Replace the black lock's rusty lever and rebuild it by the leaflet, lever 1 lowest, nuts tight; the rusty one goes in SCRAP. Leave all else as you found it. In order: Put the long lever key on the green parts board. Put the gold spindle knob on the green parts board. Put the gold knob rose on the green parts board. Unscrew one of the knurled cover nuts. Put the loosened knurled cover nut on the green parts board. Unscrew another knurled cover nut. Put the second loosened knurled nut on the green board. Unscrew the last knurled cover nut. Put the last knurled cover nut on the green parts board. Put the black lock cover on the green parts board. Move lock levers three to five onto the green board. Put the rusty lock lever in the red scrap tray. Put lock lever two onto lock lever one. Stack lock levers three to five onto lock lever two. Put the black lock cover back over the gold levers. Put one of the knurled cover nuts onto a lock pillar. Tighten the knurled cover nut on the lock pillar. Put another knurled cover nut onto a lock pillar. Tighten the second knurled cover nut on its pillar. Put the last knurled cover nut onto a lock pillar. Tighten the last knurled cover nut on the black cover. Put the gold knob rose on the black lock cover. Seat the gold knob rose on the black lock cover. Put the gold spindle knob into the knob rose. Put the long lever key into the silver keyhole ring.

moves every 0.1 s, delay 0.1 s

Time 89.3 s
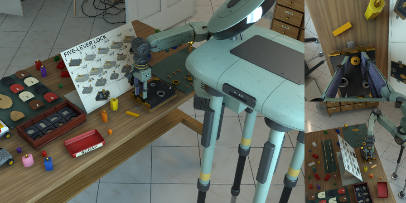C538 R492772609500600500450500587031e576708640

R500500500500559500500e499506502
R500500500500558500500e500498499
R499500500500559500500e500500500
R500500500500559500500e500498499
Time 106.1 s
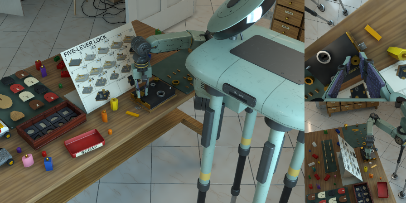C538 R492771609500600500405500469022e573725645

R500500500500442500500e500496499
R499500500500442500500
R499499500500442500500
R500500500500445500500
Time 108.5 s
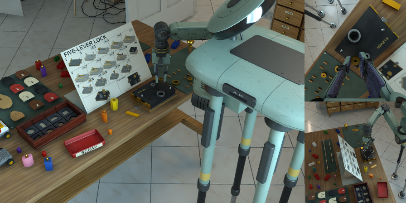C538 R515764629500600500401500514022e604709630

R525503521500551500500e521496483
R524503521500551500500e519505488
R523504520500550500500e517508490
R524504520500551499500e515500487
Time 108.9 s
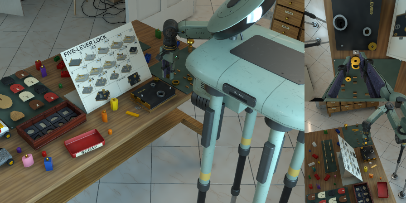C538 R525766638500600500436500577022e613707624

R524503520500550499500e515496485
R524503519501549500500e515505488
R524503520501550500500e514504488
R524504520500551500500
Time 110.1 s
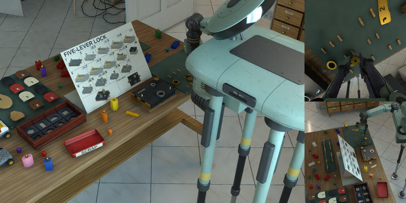C538 R554771664500600500600500509022e628711611

R513512511500528500500
R507519506500515500500
R502524502
R500521499
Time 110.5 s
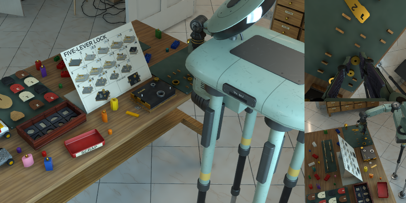C538 R559777668500600500597500475022e629710610

R500514500
R500507500
hold
hold
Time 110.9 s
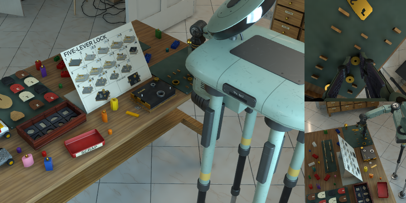C538 R559782668500600500597500475022e629713611

R500500500500500500512
hold
hold
hold
hold
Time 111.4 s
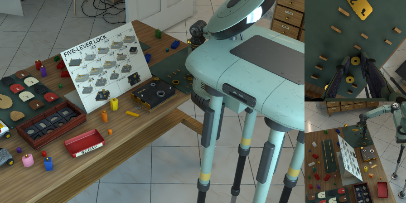C538 R559782668500600500597500475035e629713611

hold
R500499500
R500493500
R499484500500501500500
R496476498500502500500
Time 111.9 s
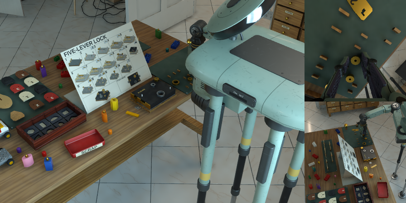C538 R559780668500600500597500475035e629712610

R492473495500504500500
R482478491500509500500e495499506
R472484486500514500500e492503512
R460490480500520500500e485495515
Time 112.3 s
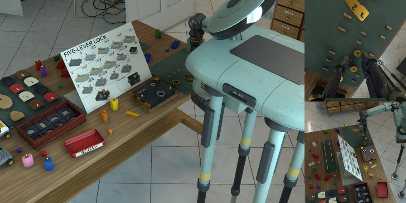C538 R555771666500600500595500468035e627709611

R451490475500525500500e479496521
R445490471500527500500e473495525
R444490471499528500500e470501529
R448491473499527500500e468495525
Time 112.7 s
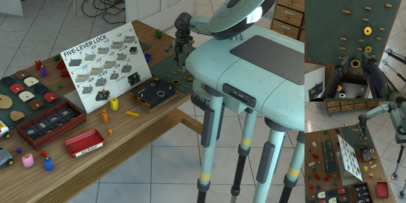C538 R536766655500600501579500439035e619708619

R451492474500525501500e467497524
R457492478500522501500e469499521
R466495482500518501500e473498516
R475500487499513500500
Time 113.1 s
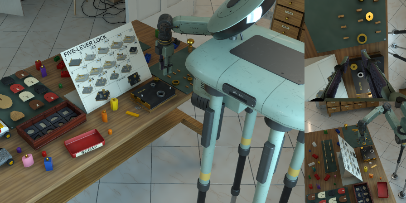C538 R516763644500600501553500415035e605706629

R483506491500509500500
R491515496500505501500
R498521499
R500520500
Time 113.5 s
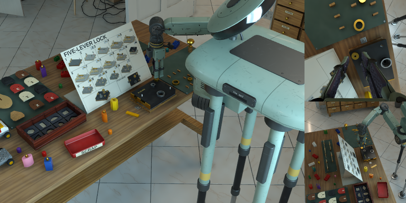C538 R509765640501600500541500409035e598705632

R500514500
hold
R500502500
hold
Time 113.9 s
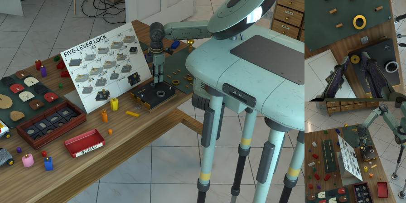C538 R508771640500600500541500409035e599707633

hold
R500501500500500500479
hold
R500501501
hold
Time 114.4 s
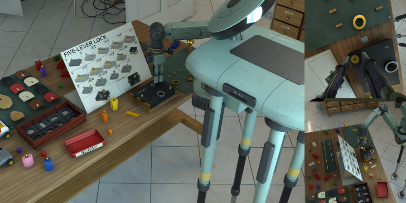C538 R508771640500600500541500409027e599707633

hold
hold
hold
hold
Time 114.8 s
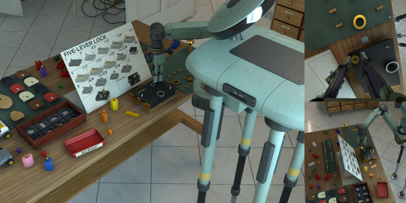C538 R508771640500600500540500409023e599707633

R501500500500488500500
R501500500500468500500
R501500500500452500500e500520507
R500500500500446500500
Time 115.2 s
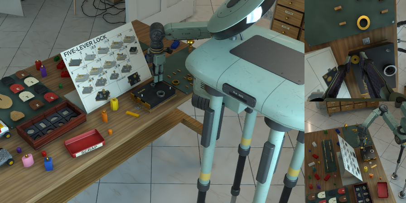C538 R508771640500600500557500418023e599709633

R500500500500445500500
R500500501500446500500
R500500501501447500500
R500500501501447500500
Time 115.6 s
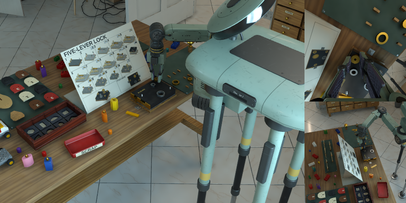C538 R509771640500600499598500482023e599717636

R500500501500445500500e498518505
R500500501500445500500
R500500501500445500500e499503501
R499500501500446500500e501495499
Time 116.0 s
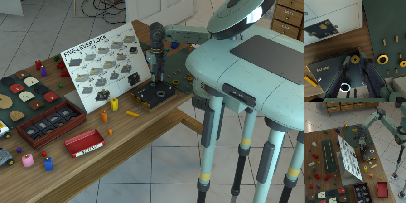C538 R509771640500600500583500556023e598724638

R499500501500446500500
R499500500500446501500e499505501
R499500500500445501500e501497499
R499500500500446501500
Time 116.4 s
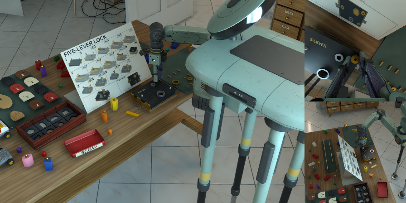C538 R509771640501600500521500598023e598724638

R499500500500445500500e500500500
R499500500500445500500e500496499
R499500500500446500500
R499500499500445500500e498506502
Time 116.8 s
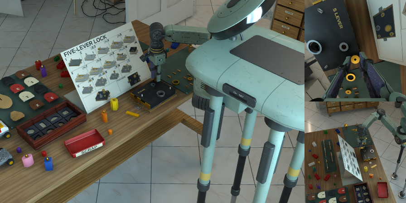C538 R509771640500600500446500584023e598723638

R499500499500446500500e501496499
R499500499499447500500
R500500499499446500500
R500500499499446500500e500500500
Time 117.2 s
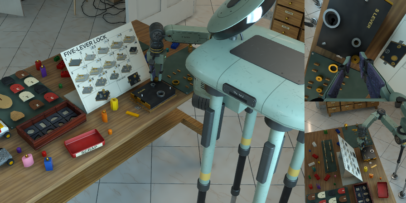C538 R509771640500600500403500522023e598723638

R500500499500446500500e501492498
R500500499500446500500
R500500499500445500500e499504501
R500500499500445500500e500497499
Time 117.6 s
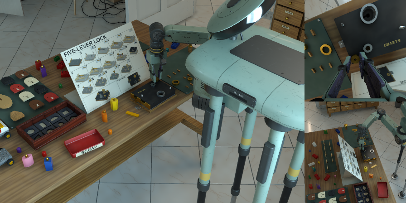C538 R508771640500600500414500448023e598724638

R500500499500457500500
R501500499500478499500
hold
hold
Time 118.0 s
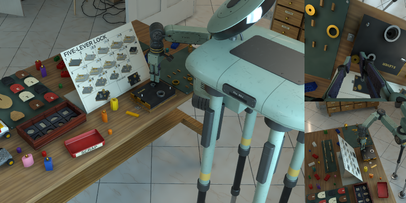C538 R508771640500600500457500410023e598724638

hold
R501500499500502500510
R501500499500506500508
R501500500500525500500
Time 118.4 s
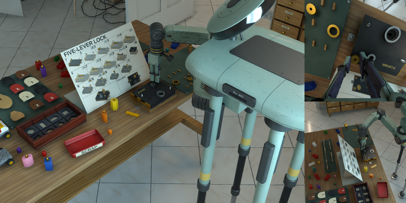C538 R509771640500600500457500410025e598724638

R500500500500545500500
R500500500499556500500
R500499500500558500500
R500499501500558500500e501479494
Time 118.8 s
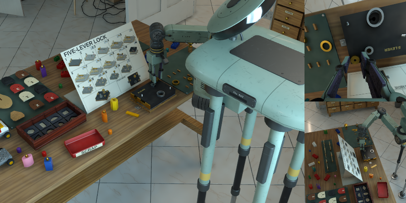C538 R509771640500600500412500453031e599720637

R500500500500557500500
R500500500500557500500
R500500500500558500500
R500500500500559500500e501495498
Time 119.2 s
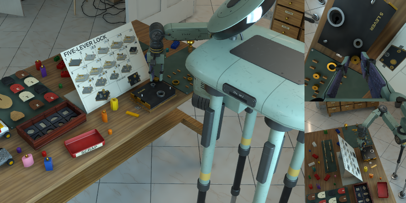C538 R509771640501600500406501533031e599711634

R500500500500558501500
R500500500500557501500e501504501
R500500500500558500500e500500500
R500501500500557500500e500503501
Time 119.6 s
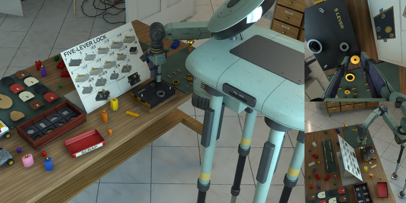C538 R509771640500600500461500592031e599709633

R500500500500559500500e500500500
R500500500500558500500e500497499
R500500500500558500500e500500500
R500500500500559500500e500498499
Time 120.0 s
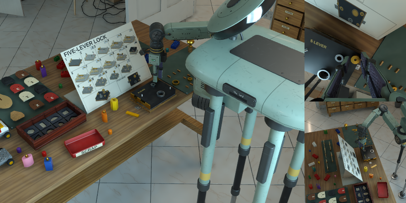C538 R509771640500600500542500591031e599709633

R500500500500558500500e500503501
R500500500500558500500e500499500
R500500500500558500500e499502501
R500500500500558500500e500500500
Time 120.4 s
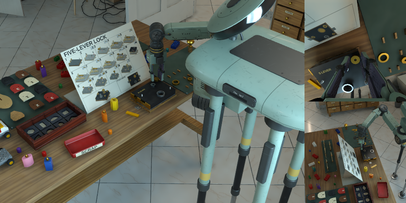C538 R509771640500600500598500519031e599709633

R500500500500557500500e500498499
R500500500500559500500e500500500
R500500500500558500500
R500500500500557500500e499487495
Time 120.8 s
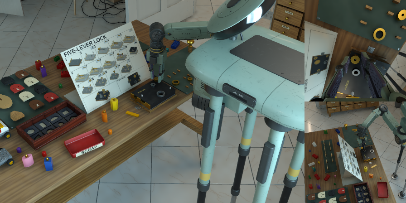C538 R509771640500600500586500450031e599709633

R500500500500555500500e500497499
R500500500500535500500e501508503
R500500500500514500500
R500500500
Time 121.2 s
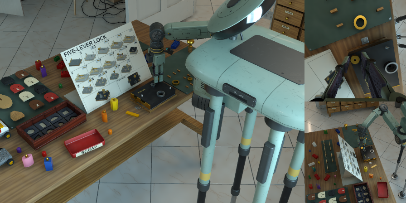C538 R509771640500600500541500409031e599708633

hold
R500500500500499500483
hold
R500500500500494500500
R500500500500475500500
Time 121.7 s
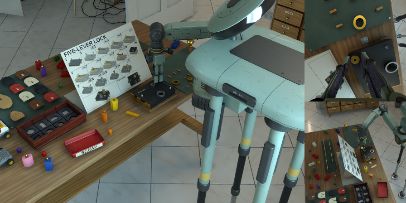C538 R509771640500600500541500409026e599708633

R500500500500455500500
R500500500500444500500
R500500500500442500500e499521507
R500500500500442500500
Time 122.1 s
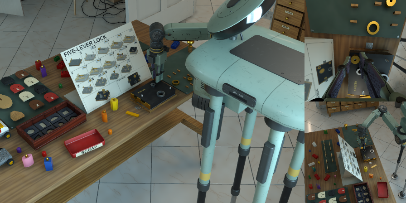C538 R509771640500600500582500443023e599713635

R500500500500442500500
R500500500500442500500
R500500500500442500500
R500500500500442500500
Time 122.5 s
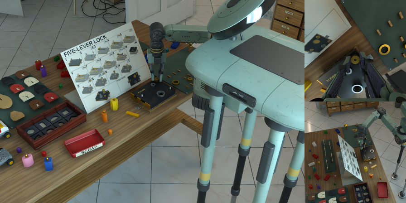C538 R509771640500600500598500522023e598721637

R500500500500441500500e499503501
R500500500500442500500
R500500500500441500500e499500500
R500500500500442500500e500496499
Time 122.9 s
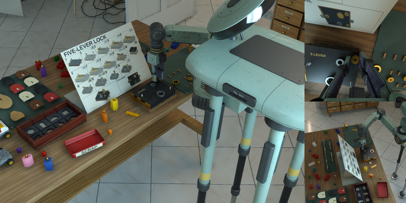C538 R509771640500600500550500587023e598724638

R500500500500441500500
R500500500500442500500e499503501
R500500500500442500500e500496499
R500500500500442500500
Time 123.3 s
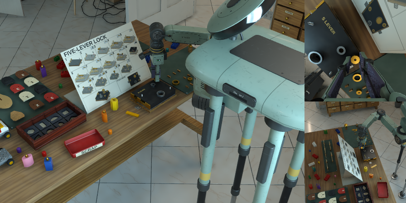C538 R509771640500600500470500595023e598724638

R500500500500442500500e499504501
R500500500500443500500e500496499
R500500500500442500500
R500500500500442500500e499503501
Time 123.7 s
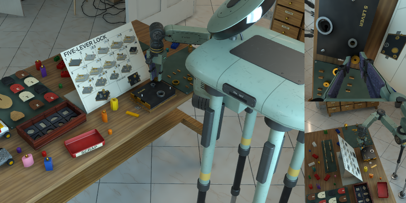C538 R509771640500600500409500542023e598724638

R500500500500441500500e500496499
R500500500500442500500
R500500500500442500500e499504501
R500500500500442500500e501496499
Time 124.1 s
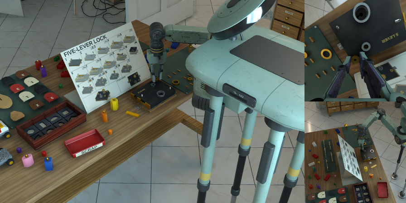C538 R509771640500600500413500451023e598725638

R500500500500446500500
R500500500500466500500
R500500500500487500500
hold
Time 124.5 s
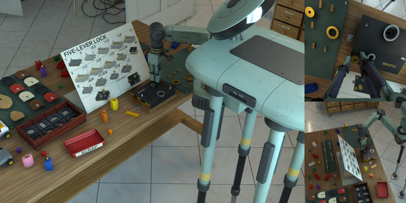C538 R509771640500600500456500410023e598724638

hold
R500500500500501500510
R500500500500505500508
R500500500500524500500
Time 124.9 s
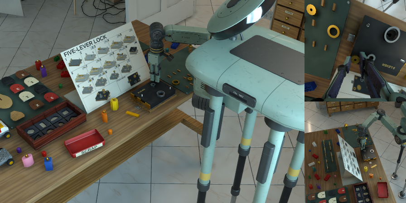C538 R509771640500600500457500410024e598725638

R500500500500545500500
R500500500500556500500e504479494
R500500500500558500500
R500500500500557500500
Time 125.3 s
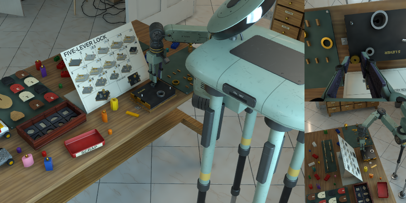C538 R508771640500600500417500444031e598719637

R500500500500559500500
R500500500500559500500
R500500500500559500500
R500500500500557500500e501495498
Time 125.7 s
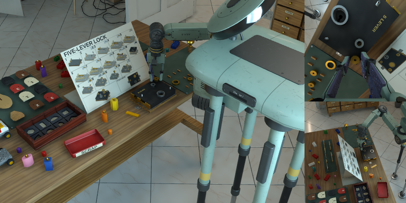C538 R509771640501600500406501534031e598709634

R500500500500558501500e501497498
R500500500500559501500e501502500
R501500500500558500500e501501500
R500500500500558500500e500500500
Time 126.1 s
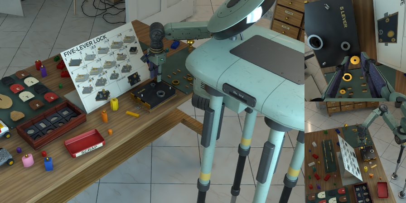C538 R509771640500600500452500588031e599709633

R500501500500558500500e501501500
R500500500500559500500e500497499
R500500500500558500500e500502501
R500500500500559500500e500500500
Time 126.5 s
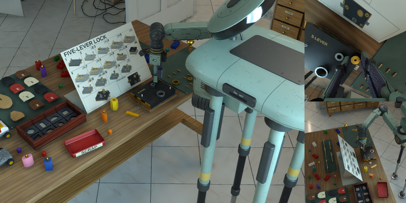C538 R509771640500600500532500595031e599709633

R500500500500558500500e500501500
R500500500500559500500e500500500
R500500500500558500500e500497499
R500500500500558500500e500500500
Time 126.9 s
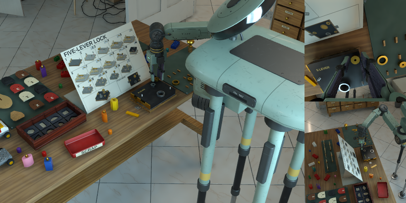C538 R509771640500600500592500540031e599709633

R500500500500558500500
R500500500500558500500e500502501
R500500500500558500500e500502501
R500500500500559500500
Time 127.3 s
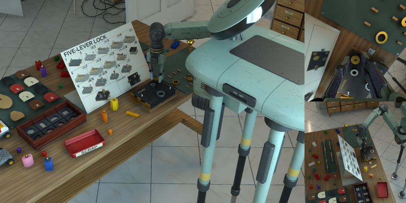C538 R509771640500600500591500459031e599708633

R500500500500554500500
R500500500500535500500
R500500500
hold
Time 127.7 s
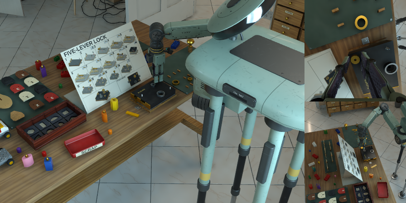C538 R509771640500600500542500409031e598703631

hold
R500500500500499500483
R500500500500494500500
R500500500500475500500
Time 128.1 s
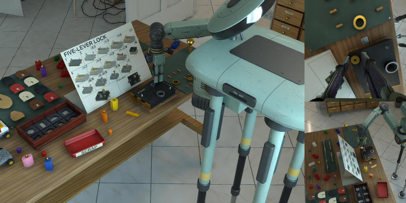C538 R509771640500600500542500409028e598703631

R500500500500455500500
R500500499500444500500
R500500499500442500500e501525509
R500500499500442500500
